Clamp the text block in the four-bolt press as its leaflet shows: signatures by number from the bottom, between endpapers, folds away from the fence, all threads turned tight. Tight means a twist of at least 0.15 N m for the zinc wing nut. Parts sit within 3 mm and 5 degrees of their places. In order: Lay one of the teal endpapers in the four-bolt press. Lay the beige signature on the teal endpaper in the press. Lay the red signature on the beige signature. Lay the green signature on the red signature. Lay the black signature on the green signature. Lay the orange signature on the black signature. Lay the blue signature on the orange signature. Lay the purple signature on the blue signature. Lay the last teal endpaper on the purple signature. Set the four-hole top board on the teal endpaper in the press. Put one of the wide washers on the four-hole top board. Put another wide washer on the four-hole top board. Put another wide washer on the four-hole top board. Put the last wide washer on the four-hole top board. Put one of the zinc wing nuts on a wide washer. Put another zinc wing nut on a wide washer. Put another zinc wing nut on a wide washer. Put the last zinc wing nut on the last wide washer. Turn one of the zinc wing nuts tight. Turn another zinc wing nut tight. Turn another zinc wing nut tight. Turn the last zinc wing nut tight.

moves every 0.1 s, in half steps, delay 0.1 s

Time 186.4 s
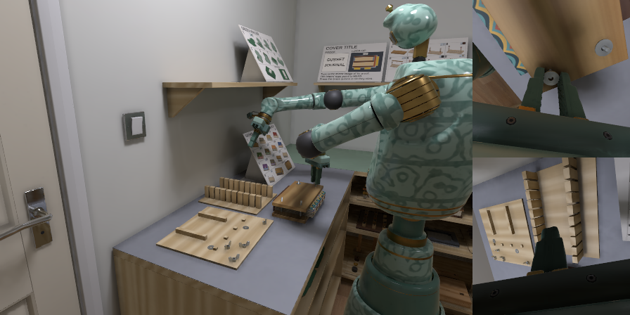C515 R515573571455584469533548581000e611519584 L587609547500600500462500592020e560550480

hold
hold
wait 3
L502498498
hold
L500498498
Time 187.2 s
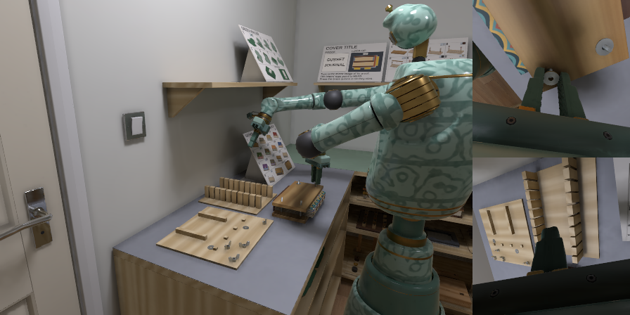C515 R514573571455584468533548581000e611519584 L587609547500600500462500592020e560550480

L498500498
L500504498
L500506498
L502508498
L502510500
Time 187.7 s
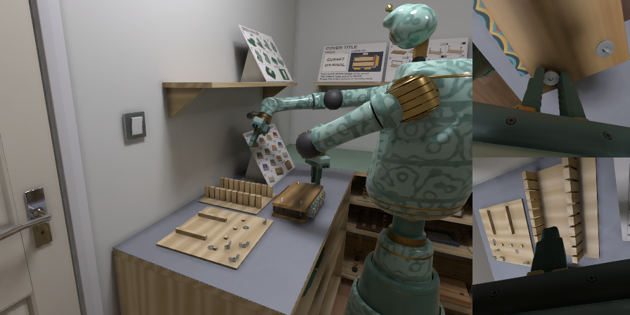C515 R514573571455584468533548581000e611519584 L587610546500600500462500592020e560550479

L502508500
L502508500
L502508500
L502508500
L502508500
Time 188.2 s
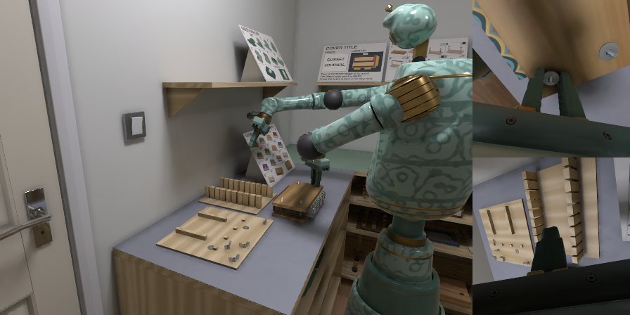C515 R514573571455584468533548581000e611519584 L587613547500600500462500592020e561552479

L502508500
hold
L500500500
hold
L502500500
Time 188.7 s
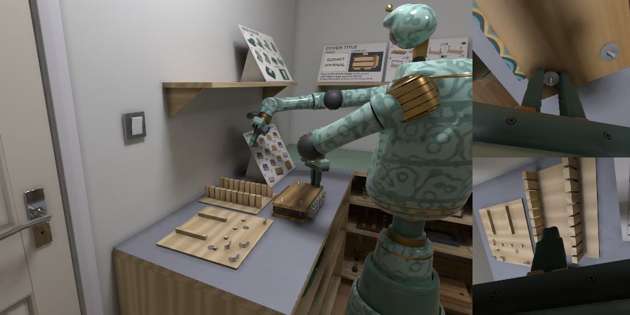C515 R514573571455584468533548581000e611519584 L587613547500600500462500592020e561552479

hold
hold
hold
L502500500500500500510
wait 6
L498480496
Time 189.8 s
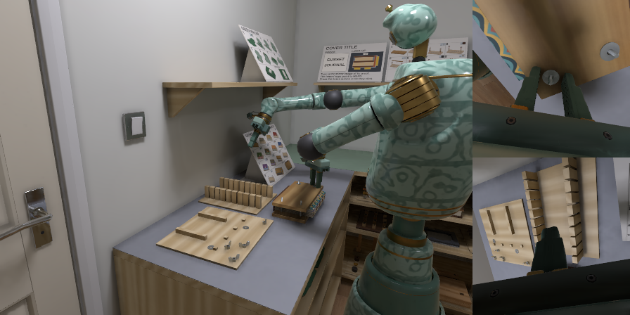C515 R514573571455584468533548581000e611519584 L587613547500600500462500593030e561552479

L493452491
L467456470
L434482443
L412502422
L406506418
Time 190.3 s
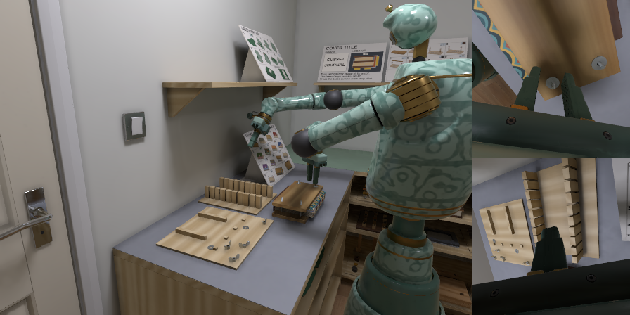C515 R515573572455584468533548581000e611519584 L577606538500600501462499592030e550548467

L406506418
L406506420
L406508420
L404506417e485498410
L406506420
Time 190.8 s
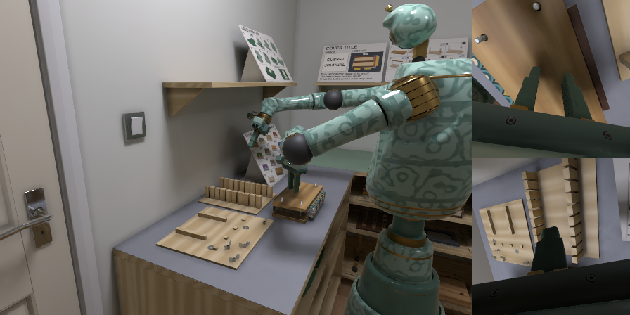C515 R514573571455584468533548581000e611519584 L552608516500600501462500592030e543547442

L408506420
L406506420
L406506418
L406506418
L406506420500500502500
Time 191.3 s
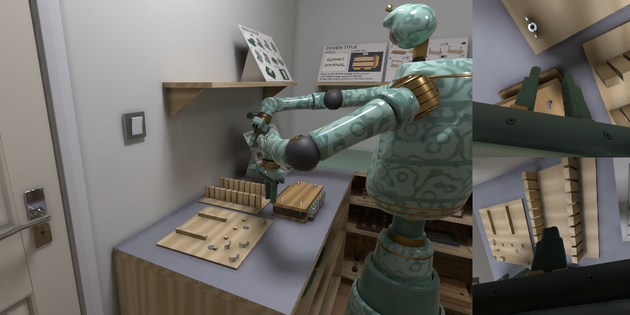C515 R514573571455584468533548581000e611519584 L527610494501600500462500593030e542543423

L415512427
L428522438
L456546461
L486566484
L502556498
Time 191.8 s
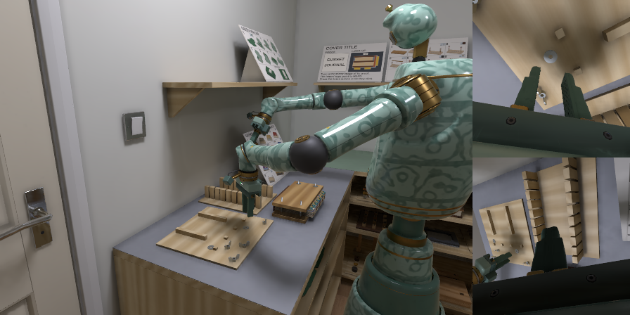C515 R514573571455584469533548581000e611519584 L509616479501600500462500592030e543544417

L504524502
hold
hold
L502500500
hold
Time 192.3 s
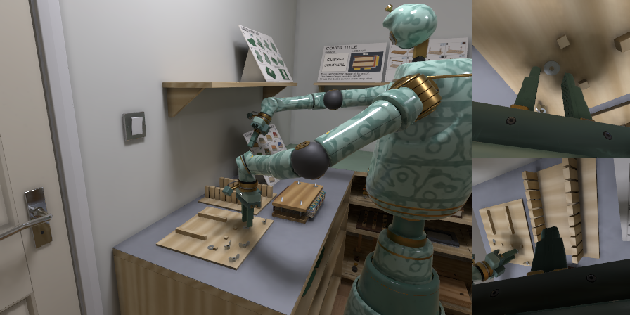C515 R514573571455584468533548581000e611519584 L509623478500600500462500592030e545547419

hold
L498506498
L494516495
L494522497500498502500
L496520500
L500512500
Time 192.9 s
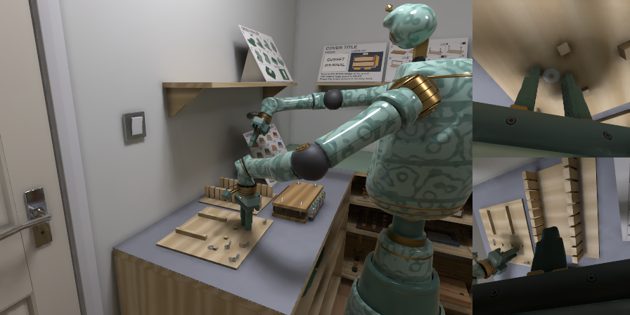C515 R514573571455584468533548581000e611519584 L508627478500600500461500592030e545549420

L500508498500500500485
hold
hold
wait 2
L502506500500500500493
L502506500500500500504
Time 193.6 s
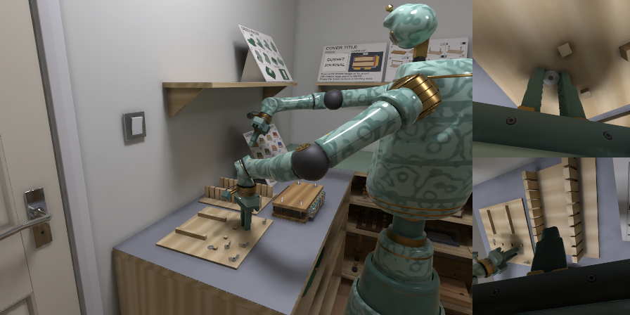C515 R515573571455584468533548581000e611519584 L508627478500600499461501592020e545549421

L502488500
L502464498
L508436503502498500500
L519420512500494500500
L543432533500486498500
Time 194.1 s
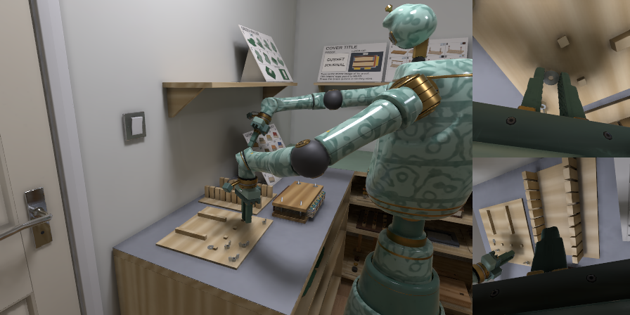C515 R514573571455584468533548581000e611519584 L509618478499600500460499592020e544546418

L570458558500474498500
L591476574498468498500
L598480579498464498500
L600482579500464498500
L598482577500464498500
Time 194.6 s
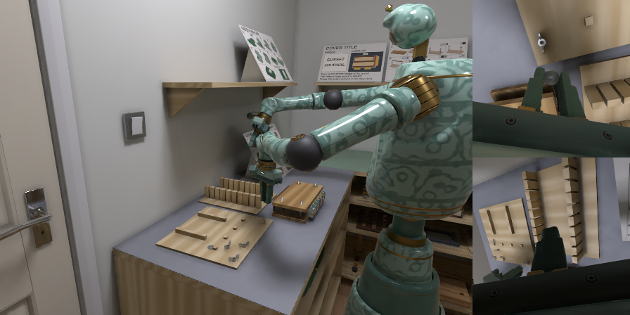C515 R514573571455584468533548581000e611519584 L532608498499600500435500576020e542544427

L583492567500468498500
L565502553500476500500
L539506530500486500500
hold
L502500500502498498500
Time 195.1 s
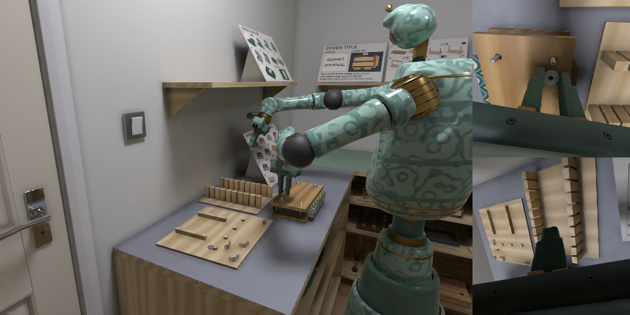C515 R514573571455584468533548581000e611519584 L546607509499600499422500563020e542545438

hold
hold
hold
L500500498
L497502494
L495502491
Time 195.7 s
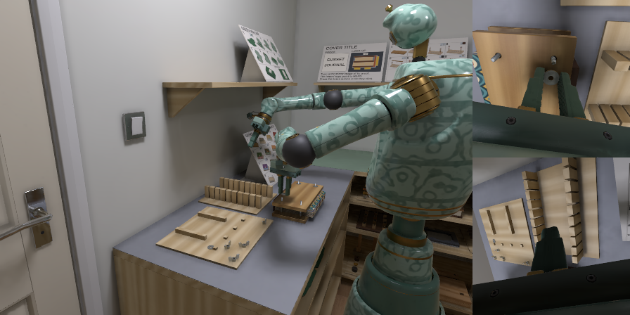C515 R514573571455584468533548581000e611519584 L546608509500600500422500562020e542545437

L495502491
L495502491
L493502491
L493500491
L495502491
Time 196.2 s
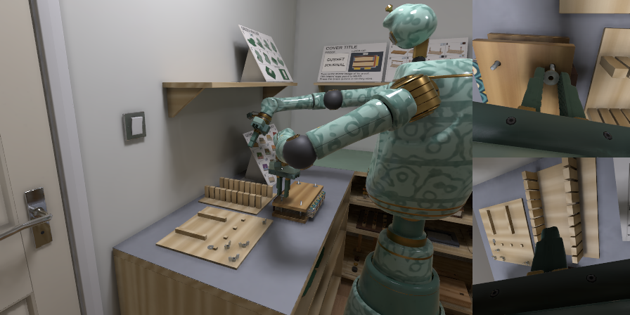C515 R514573571455584468533548581000e611519584 L544608507500600500422500562020e542545435

hold
L500502500
L500504502
L502504502
L502506500
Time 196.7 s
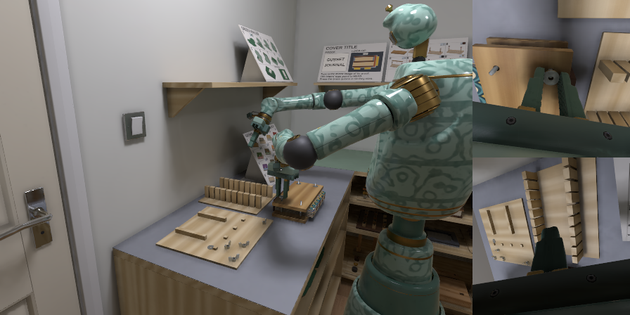C515 R514573571455584468533548581000e611519584 L543609506500600500422500562020e542546434

L502510500
L500500500
hold
hold
L502498498
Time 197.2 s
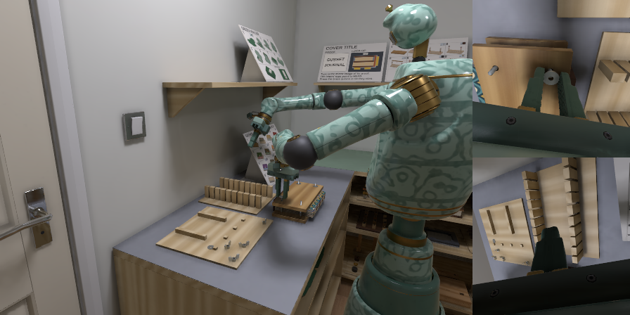C515 R514573571455584468533548581000e611519584 L543609506500600500422500562020e542546434

hold
hold
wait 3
L502498498
hold
L500502498
